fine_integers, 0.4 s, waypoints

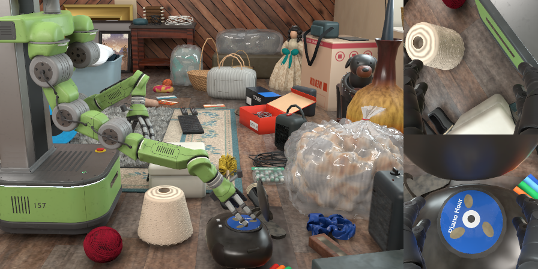R 750 -267 171, 64 13 -75, 17 -98 -2, 126, tips 18 -71 147, 18 71 147, -18 72 146, -18 -71 146. L 317 56 323, 0 -44 -90, -78 56 -28, 126, tips 18 74 147, 18 -74 147, -18 -74 147, -18 74 147. Camera 664 -1821 931, -4 95 -30, 100 4 0
74958,-26668,17116,-28627,-2398,-10671,12610,1842,-7085,14656,1842,7147,14675,-1842,7185,14643,-1842,-7114,14643,31743,5613,32286,12489,-26008,6098,12610,1842,7397,14659,1842,-7407,14654,-1842,-7407,14654,-1842,7403,14656

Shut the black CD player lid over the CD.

74764,-26694,18311,-28614,-2398,-10654,12596,1842,-7076,14660,1842,7088,14683,-1842,7150,14708,-1842,-7054,14686,31744,5618,32280,12491,-26015,6108,12610,1842,7402,14656,1842,-7410,14652,-1842,-7410,14652,-1842,7410,14652
